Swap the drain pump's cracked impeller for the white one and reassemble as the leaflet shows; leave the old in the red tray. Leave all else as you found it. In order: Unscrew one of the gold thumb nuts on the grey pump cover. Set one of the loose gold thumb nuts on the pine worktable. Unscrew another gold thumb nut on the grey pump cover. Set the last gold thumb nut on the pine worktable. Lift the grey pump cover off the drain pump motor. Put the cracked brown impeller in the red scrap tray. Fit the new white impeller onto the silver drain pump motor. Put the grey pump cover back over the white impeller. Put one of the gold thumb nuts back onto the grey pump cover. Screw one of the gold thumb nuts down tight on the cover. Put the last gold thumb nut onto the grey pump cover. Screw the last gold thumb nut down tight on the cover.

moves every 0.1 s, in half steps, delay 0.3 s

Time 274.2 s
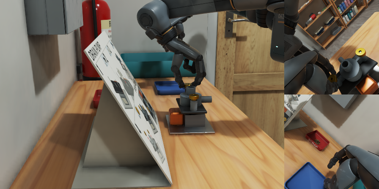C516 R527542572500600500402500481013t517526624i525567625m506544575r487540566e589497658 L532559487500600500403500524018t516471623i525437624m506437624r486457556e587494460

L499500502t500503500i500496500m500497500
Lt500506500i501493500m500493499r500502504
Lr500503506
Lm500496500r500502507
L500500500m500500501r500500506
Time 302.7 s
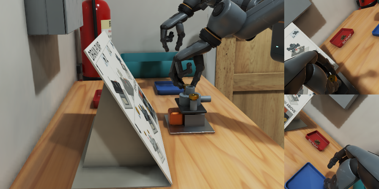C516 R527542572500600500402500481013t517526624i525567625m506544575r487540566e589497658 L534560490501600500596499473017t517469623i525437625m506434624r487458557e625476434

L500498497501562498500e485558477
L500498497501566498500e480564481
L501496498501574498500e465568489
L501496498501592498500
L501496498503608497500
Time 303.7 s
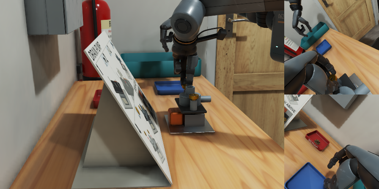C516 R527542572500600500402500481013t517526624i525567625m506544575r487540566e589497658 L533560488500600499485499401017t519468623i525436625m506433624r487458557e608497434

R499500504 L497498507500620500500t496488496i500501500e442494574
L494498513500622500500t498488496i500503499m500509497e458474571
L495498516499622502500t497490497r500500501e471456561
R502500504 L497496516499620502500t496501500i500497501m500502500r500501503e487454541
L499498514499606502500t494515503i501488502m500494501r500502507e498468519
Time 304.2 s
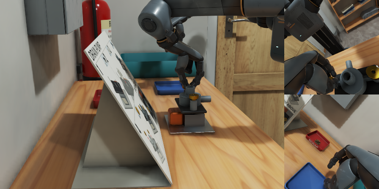C516 R527542572500600500402500480013t517526624i525567625m506544575r487540566e589497658 L533560486500600501405500469006t522461621i524443623m506435623r486457556e590500452

L501498511498562499500t493523504i501485502m500489502r500500507
Lt492525504r500502507
L502502510500504500500t491526503r500501504
Lt492520501
R500500497 L501502498t497507500r500500501
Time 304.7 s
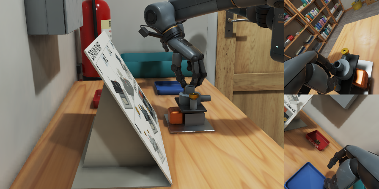C516 R527542572500600500402500481013t517526624i525567625m506544575r487540566e589497659 L532559487500600500418500558012t524461620i525433624m506432624r487458562e587492461

Lt501496500
Lt502493500
L501500498t502494500
L502492501500498500500t501502500i501495500m500495500
L502472501500496500500t501509500i501489500m500489500
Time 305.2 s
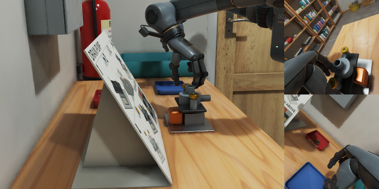C516 R527542572500600500402500481013t517526624i525567625m506544575r487540566e589498659 L532559488500600500420500560041t515485623i526428625m506427625r487460567e587492461

L504454498500486500500t500512500i501488500m500488500e506476502
L513450493500454500500t500509500e511468499
L522454489500424500500e516472490
L524462486501410498500e520480478
L524468486501408498500i500499500e528480469
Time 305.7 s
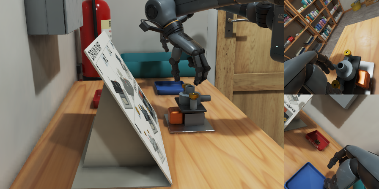C516 R527542572500600500402500481013t517526624i525567625m506544575r487540566e589498658 L532554488500600500417500555054t517488624i527418625m506418625r487460567e588489461

L524470486501406498500e537482458
L526470487501406498500e549480449
R500498503 L526470487503406497500e557480446
L524468486501406498500e568478445
R502500501 L527470486501406498500e580486439
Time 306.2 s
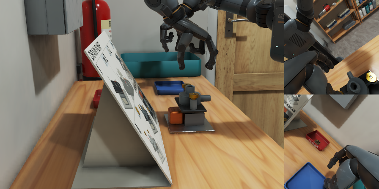C516 R527542572500600500402500481013t517526624i525567625m506544575r487540566e589498658 L538544484499600500402499480062t517493623i527414625m506414625r487460567e595483454

L527470486501406498500e590494437
L527470486501406498500e598494443
R500500497 L527470483501408498500e605492453
L524474486501416498500e601496464
L519478492503432500500e581500476
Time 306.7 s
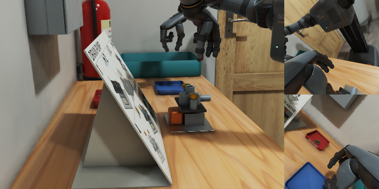C516 R527542572500600500402500481013t517526624i525567625m506544575r487540566e589497659 L545536481500600499452499412062t517493623i527414625m506414625r487460567e614478438

L511488496503462500500
hold
R499500502 L497502500
hold
hold
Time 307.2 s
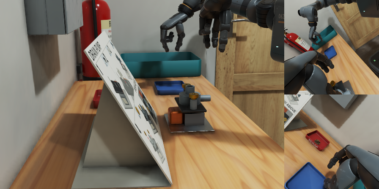C516 R527542572500600500402500481013t517526624i525567625m506544575r487540566e589498658 L550530478500600501517501401062t517493623i527414625m506414625r487460567e636477429

L503498500
hold
hold
hold
hold
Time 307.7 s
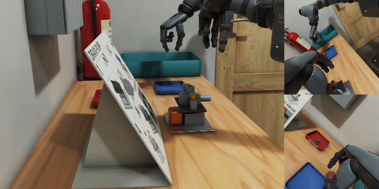C516 R527542572500600500402500481013t517526624i525567625m506544575r487540566e589498658 L550530478500600501517501401062t517493623i527414625m506414625r487460567e636477429

hold
hold
hold
hold
hold
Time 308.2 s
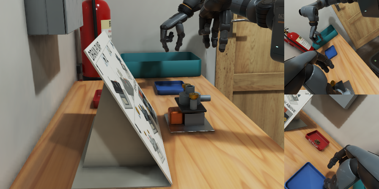C516 R527542572500600500402500481013t517526624i525567625m506544575r487540566e589498658 L550530478500600501517501401062t517493623i527414625m506414625r487460567e636477429

hold
hold
hold
hold
hold
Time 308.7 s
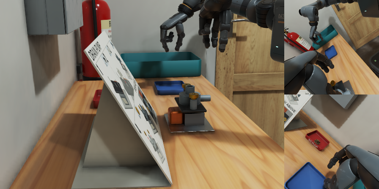C516 R527542572500600500402500481013t517526624i525567625m506544575r487540566e589498658 L550530478500600501517501401062t517493623i527414625m506414625r487460567e636477429

done
